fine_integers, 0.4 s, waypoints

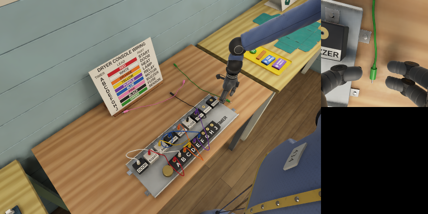R 378 -664 26, -7 -1 -100, -13 -99 2, 40, tips 0 -32 158, 15 31 160, -15 30 160. Base. Camera 307 243 1031, 31 -52 -80, -87 -49 -2
37785,-66389,2625,31179,-2086,-1070,3982,0,-3191,15833,1517,3053,16019,-1517,3029,15994,0,0,0

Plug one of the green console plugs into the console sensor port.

37749,-66437,2182,31153,-2607,-1091,2829,0,-2591,15833,1517,2446,16017,-1517,2436,15993,-3,-7,-5
